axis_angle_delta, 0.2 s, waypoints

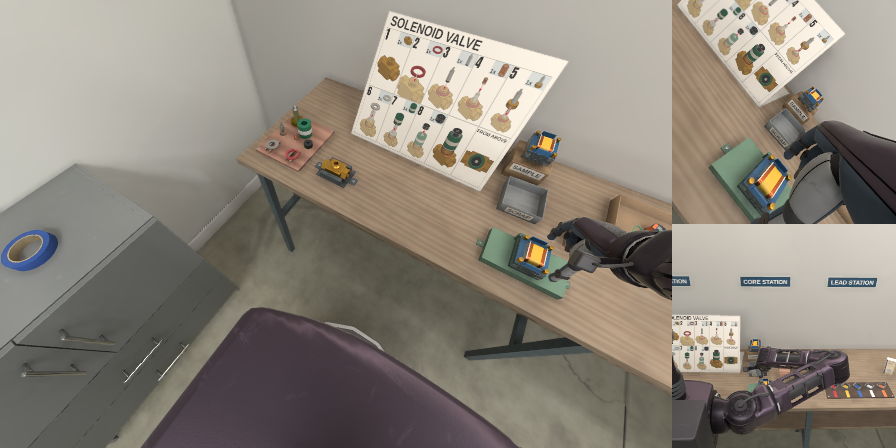R 441 -190 840, 0 0 -100, 98 20 0, 45, tips 13 0 105, 13 78 105, 5 36 63, -9 34 56, -18 33 50. Base. Camera 107 33 1235, 42 26 -87, 53 -85 0

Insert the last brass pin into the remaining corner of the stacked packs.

done
